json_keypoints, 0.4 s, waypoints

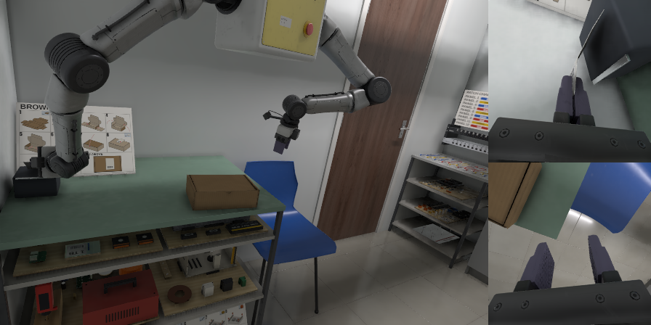R 15 -180 1046, 24 -11 -97, 32 -93 19, 47. L 411 555 958, 93 28 -26, -29 10 -95, 0. Base. Camera -653 740 1332, 65 -70 -31, -70 -71 13
{"right": {"points": [-13.0, -166.5, 1162.3, 4.6, -148.6, 1040.2, 25.8, -211.3, 1052.6]}, "left": {"points": [300.1, 521.1, 988.6, 408.1, 555.8, 948.2, 414.1, 553.7, 967.6]}, "base": [0.0, 0.0, 0.000]}

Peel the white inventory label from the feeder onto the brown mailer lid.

{"right": {"points": [-13.4, -166.6, 1162.3, 4.2, -148.9, 1040.2, 25.4, -211.6, 1052.7]}, "left": {"points": [241.3, 440.0, 1004.9, 350.5, 472.2, 965.6, 356.3, 470.0, 985.0]}}
